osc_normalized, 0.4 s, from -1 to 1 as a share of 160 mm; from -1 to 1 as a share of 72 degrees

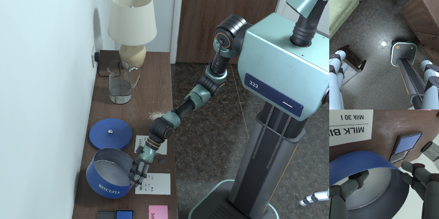R 513 -283 886, 74 7 -67, 41 75 52, 56, tips 0 -36 145, 12 37 147, -12 38 147. L 408 363 1285, 0 0 -100, 0 -100 0, 126, tips 0 75 145, 12 -74 147, -12 -74 147. Camera 1075 334 2149, -53 -45 -72, -69 72 6

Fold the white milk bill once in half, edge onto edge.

[-0.066, 0.512, -0.107, 0.027, 0.181, 0.182, 0.04, 0.000, -0.007, 0.006, 0.000, 0.000, 0.000, 0.000, 0.000, 0.000, 0.016, 0.000, -0.004, 0.000, 0.000, 0.000, -1.00, 0.000, 0.000, 0.000, 0.000, 0.000, 0.000, 0.000, 0.000, 0.000]
